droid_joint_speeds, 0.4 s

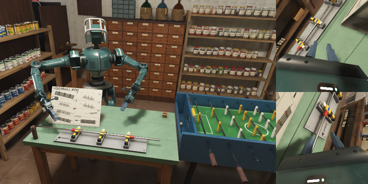R joints 91 77 -120 85 -35 23 -144, 535 -428 117, 64 40 -66, 65 16 74, 57. L joints 81 31 -96 70 114 -34 101, 635 62 157, 37 -65 -67, -87 2 -50, 32. Torso joints 491. Base. Camera 1837 -345 927, -82 37 -44, 39 92 4

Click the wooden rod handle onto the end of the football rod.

[0.30, 0.21, -0.19, 0.17, -1.33, -0.07, -0.01, 0.49, 0.00, 0.00, 0.00, 0.00, 0.00, 0.00, 0.00, 0.71, 0.000, 0.000, 0.000, 0.000]
